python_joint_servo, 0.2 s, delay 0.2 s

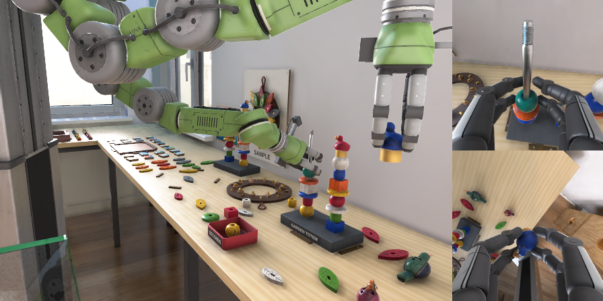R joints 26 43 53 16 121 146 -144, 602 -451 1108, 0 0 -100, -51 -86 0, 17, tips 19 -15 144, 18 18 145, -18 12 144, -18 -17 145. L joints -36 8 46 37 100 80 -36, 667 17 946, 76 41 -50, 48 -88 0, 9, tips 18 15 144, 18 -10 143, -18 -26 147, -18 24 147. Torso joints 763. Base. Camera 325 -881 1191, 10 97 -22, 99 -11 1
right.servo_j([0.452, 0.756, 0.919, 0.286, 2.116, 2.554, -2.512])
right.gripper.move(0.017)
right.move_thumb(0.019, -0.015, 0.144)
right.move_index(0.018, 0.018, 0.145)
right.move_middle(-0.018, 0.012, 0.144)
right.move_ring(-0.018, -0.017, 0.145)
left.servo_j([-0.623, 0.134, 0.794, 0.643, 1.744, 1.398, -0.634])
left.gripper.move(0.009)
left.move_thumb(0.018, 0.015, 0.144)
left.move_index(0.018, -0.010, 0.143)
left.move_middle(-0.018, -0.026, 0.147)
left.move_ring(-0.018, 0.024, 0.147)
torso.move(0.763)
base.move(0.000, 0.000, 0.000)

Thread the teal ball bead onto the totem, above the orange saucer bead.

right.servo_j([0.452, 0.757, 0.919, 0.285, 2.116, 2.555, -2.513])
right.gripper.move(0.002)
right.move_thumb(0.019, -0.009, 0.142)
right.move_index(0.019, 0.001, 0.138)
right.move_middle(-0.017, 0.006, 0.142)
right.move_ring(-0.018, -0.002, 0.139)
left.servo_j([-0.622, 0.134, 0.785, 0.642, 1.747, 1.387, -0.622])
left.gripper.move(0.054)
left.move_thumb(0.018, 0.035, 0.147)
left.move_index(0.018, -0.035, 0.147)
left.move_middle(-0.018, -0.036, 0.146)
left.move_ring(-0.018, 0.035, 0.146)
